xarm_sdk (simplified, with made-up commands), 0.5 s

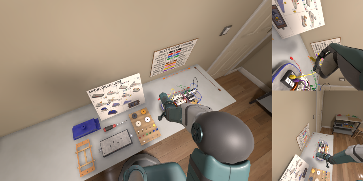R 218 580 215, 47 32 -82, -28 94 21, 0, tips 18 41 107, 20 51 108, 6 46 61. Base. Head 82 58. Camera -51 241 930, 7 52 -85, 99 -14 0
arm.set_servo_cartesian([218.5, 580.0, 214.8, 166.0, 32.2, -171.1])
arm.set_gripper_position(0)
arm.move_thumb(17.8, 41.0, 107.1)
arm.move_index(19.7, 51.1, 107.6)
arm.move_middle(6.4, 46.0, 60.9)
base.move(0.0, 0.0, 0.0)
head.move(82.0, 58.1)

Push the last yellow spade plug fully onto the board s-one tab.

arm.set_servo_cartesian([293.0, 525.2, 207.4, 181.9, 62.3, -149.8])
arm.set_gripper_position(3)
arm.move_thumb(19.8, 55.0, 98.1)
arm.move_index(21.7, 39.1, 99.6)
arm.move_middle(6.4, 45.8, 62.1)
